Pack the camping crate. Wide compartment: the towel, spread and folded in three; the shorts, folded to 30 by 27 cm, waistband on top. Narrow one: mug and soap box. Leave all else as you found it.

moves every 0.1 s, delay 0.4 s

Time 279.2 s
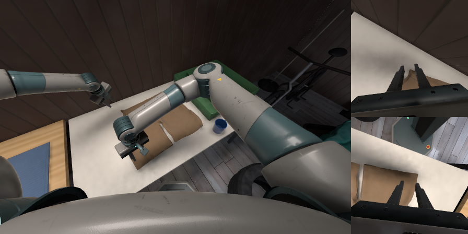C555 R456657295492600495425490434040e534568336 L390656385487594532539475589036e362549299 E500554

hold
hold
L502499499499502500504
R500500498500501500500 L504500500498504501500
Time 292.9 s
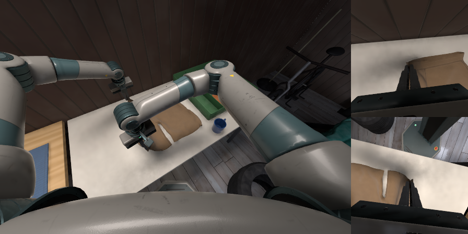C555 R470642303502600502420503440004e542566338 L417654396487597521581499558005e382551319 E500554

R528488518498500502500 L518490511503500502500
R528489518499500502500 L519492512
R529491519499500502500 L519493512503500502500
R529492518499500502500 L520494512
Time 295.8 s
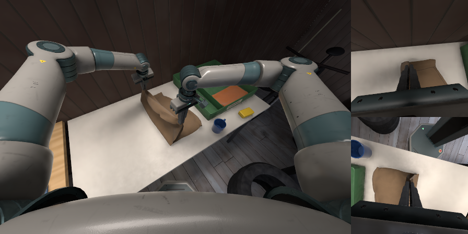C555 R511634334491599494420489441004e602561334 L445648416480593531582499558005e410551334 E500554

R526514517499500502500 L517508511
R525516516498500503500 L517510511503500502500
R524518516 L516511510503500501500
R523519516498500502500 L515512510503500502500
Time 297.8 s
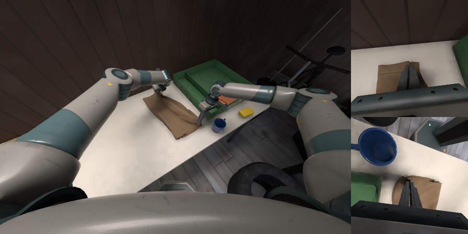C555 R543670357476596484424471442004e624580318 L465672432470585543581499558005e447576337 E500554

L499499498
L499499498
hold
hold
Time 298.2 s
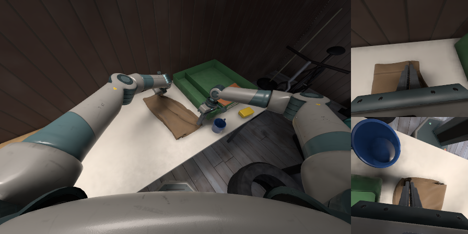C555 R543676358474595483424469443004e623584318 L466676432469584545581499558005e450580335 E500554

hold
hold
L498499497
R498498499 L497499497
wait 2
R499499499
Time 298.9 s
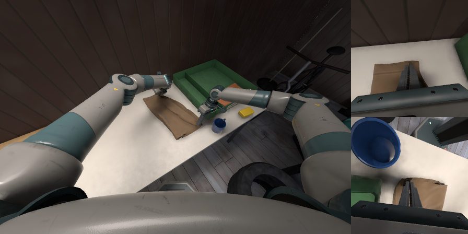C555 R543677358474595483424469443004e622585318 L466677433469584545581498558005e450580335 E500554

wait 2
R501499500501500499526 L500499499500500499525
R503499501502500498500 L502499500501501498500
R504499502503500497500 L504499501
R505499503503500496500 L505498502502501498500
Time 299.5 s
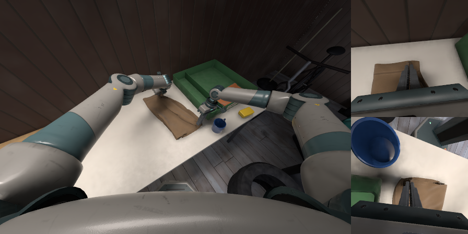C555 R543677358474595483424469443004e622584318 L465677432469584545581498558005e449580336 E500554

R506499503503500495500 L506498502502501497500
R507499504503500494500 L507498502502501497500
R507499504504500494500 L507498503502501497500
R508499505504500493500 L508498503502501497500
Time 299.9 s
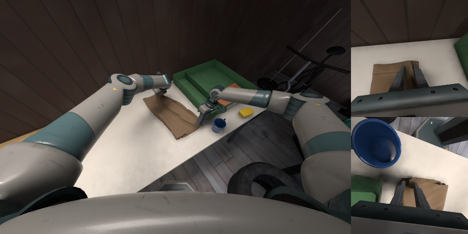C555 R544677358476596485423472443030e623584318 L466677433471584546582497558030e449580335 E500554

R508499504504500493500 L508498503502501497500
R507498504504500493500 L508497503502501497500
R506498503505499493500 L507496503502501496500
R505496503505500493500 L507495502502502496500
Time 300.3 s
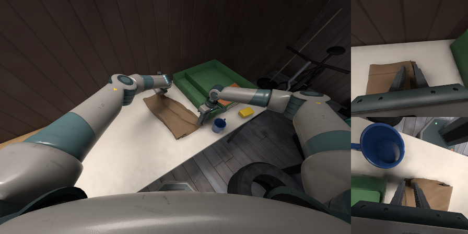C555 R546677360482598489421479442030e622583319 L469677435474584548582493557030e450580335 E500554

R504490502504500493500 L507489501502502496500
R503482503504500494500 L507483499502501496500
R502477502503500494500e496486507 L507478498501501496500
R500476501503500495500e497483507 L505477496500501496500
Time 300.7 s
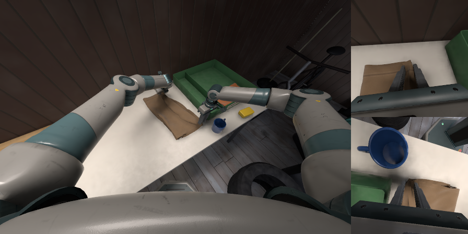C555 R549677362490599494420488441030e621581320 L472677436477584550582489556030e451581335 E500554

R498477502 L503478494
R497479501 L502479492498500498500
R495480501 L500480491497500499500
R493480501 L500480490497500499500
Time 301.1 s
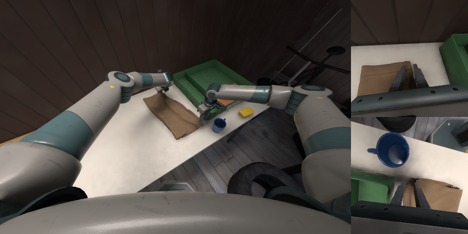C555 R551673363497600499420497440030e621578321 L475672437482583552583484554030e447577336 E500554

R492481501 L499481489497500499500
R491482501 L498482489
R491485500 L497484489498500499500e494486503
R490486500 L496486489498500499500e492486501
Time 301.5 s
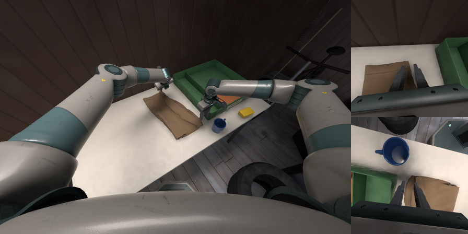C555 R550665364500600500420500440030e621573323 L476665435485585551583483554030e442570338 E500554

R491488500 L496487490e493488501
R492490500 L497489490498500500500e494494500
R495493500 Le499499500
hold
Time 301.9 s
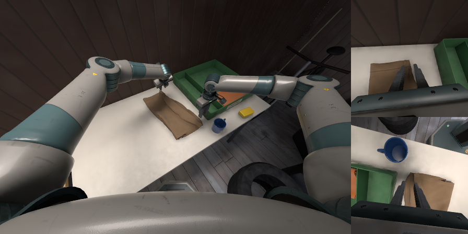C555 R547659364500600500420500440030e619570324 L476660432485586549582483554030e437564338 E500554

R499498499
L499499498
hold
R498499499 L498498498
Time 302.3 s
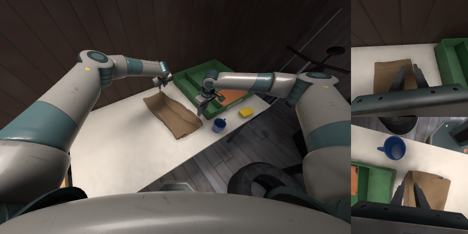C555 R545656365500600500420500440030e618569325 L475656429486587547582484554030e434560339 E500554

R493499502 L495498496499499499500
R487499506 L491498494499498498500
R481500510500499500500 L486497492498496497500
R476500513 L483497491498495496500
R473501514500499500500 L479497490497494496500
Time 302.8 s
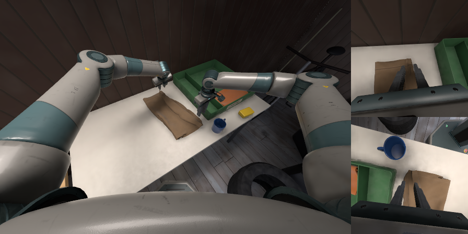C555 R544656365500600500420500440030e618569325 L475656429486587547582484554030e434560339 E500554

R470502516500498500500 L479497488497493496500
R469503516 L477497487497492496500
R469503517 L478498487497492495500
R470503516501499500500e464503513 L476499488497492495500
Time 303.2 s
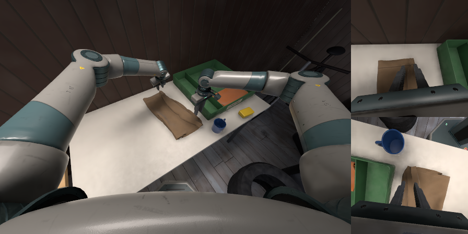C555 R539656368500600500420500440030e612569328 L471655427486589544580483558030e429559338 E500554

R471504516501498500500 L477499488496492495500
R472505516 L477499488496491495500
R474508516501498500500 L478500488496489495500
R474511515 L479501488497488495500
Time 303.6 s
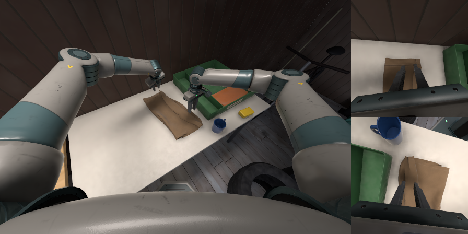C555 R530657373500600499421499439030e601571333 L464655424487590541574481564030e421557337 E500554

R475513515501498500500 L479502489497487495500
R475515514 L479502489497488495500
R477517513501498500500 L479502490496488495500
R479518512501498500500 L482502490497489495500
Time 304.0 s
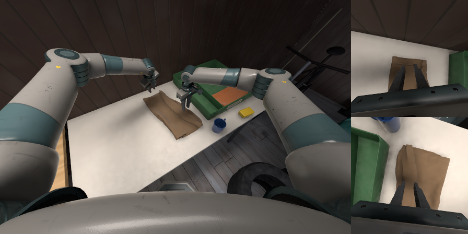C555 R519660379500600499422500437030e590572336 L456655420489593535565480574030e414557335 E500554

R482517511 L484502491497490496500e493501497
R486515509500498500500 L487502492498491496500e494503498
R489512506 L489501494498493497500e496503498
R493507504 L493500496
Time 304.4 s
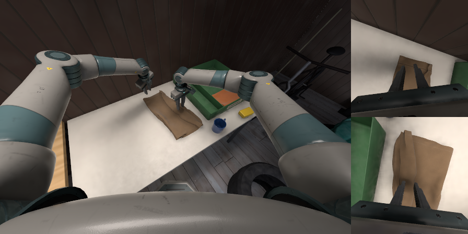C555 R510665385500600499424500435030e578576337 L448656416490595530551479583030e408557333 E500554

R497503501501500501500 L497499497499498499500
hold
R502499499
hold
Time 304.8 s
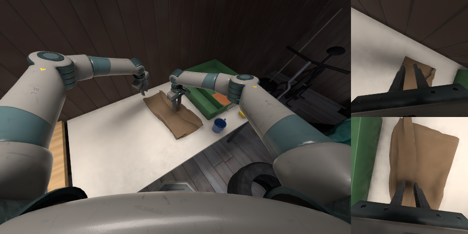C555 R505671388501600499425500434030e569580337 L443657414492596526541479589030e404557331 E500554

L501499499
hold
L502499500
L503499500
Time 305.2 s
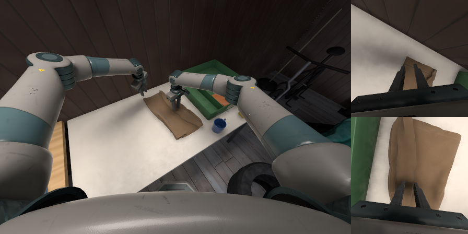C555 R504672389500600500425500434030e568581337 L442657413492596525539480590030e404558331 E500554

hold
R502499499
hold
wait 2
R500503498
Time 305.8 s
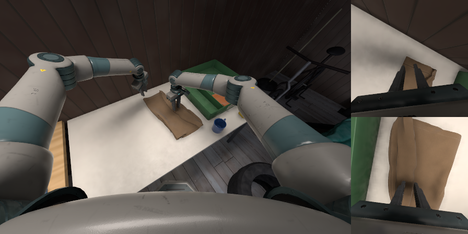C555 R504672389500600500425500434030e568581337 L443658414492596525539480590030e404558331 E500554

R501508498
R501512499
R501514499
R501514499
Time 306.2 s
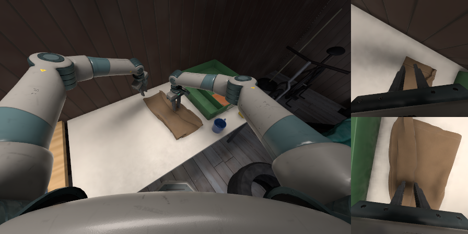C555 R504672389500600500425500434030e568581337 L443658414492596525539480590030e404558331 E500554

R501512499
R502508499
hold
hold
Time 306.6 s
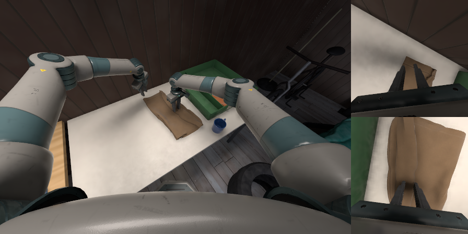C555 R504676389500600500425500434030e567583336 L443658414492596525539480590030e404558331 E500554

hold
hold
R500500499
R500501499
